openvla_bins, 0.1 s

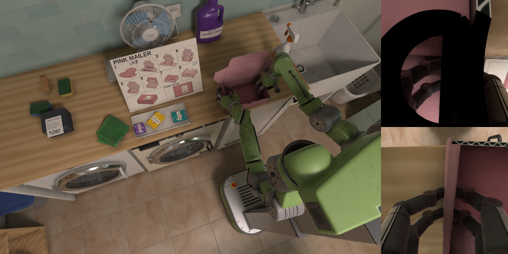R 404 -216 1262, -5 29 96, -94 30 -14, 3, tips 18 -4 143, 18 14 144, -18 12 143, -18 -6 143. L 176 -194 1234, -24 -59 77, -96 26 -10, 4, tips 18 12 144, 18 -8 144, -18 -9 144, -18 11 144. Base. Camera 2021, 2 -36 -93

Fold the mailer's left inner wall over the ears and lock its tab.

128 128 128 128 128 128 0 128 128 128 128 128 128 128 128 128 128 128 128 128 128 127 125 129 127 0 128 128 128 128 128 128 128 128 128 128 128 128 128 128 128
